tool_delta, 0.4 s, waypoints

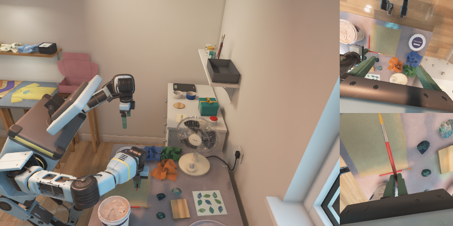R -111 994 892, -1 100 0, 100 1 -3, 8. L -190 723 1099, 0 100 0, 3 0 100, 110. Base. Camera 1129, 3 52 86, 100 -6 0

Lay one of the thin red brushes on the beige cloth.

R539492564500500500498 L500500500 B500500500
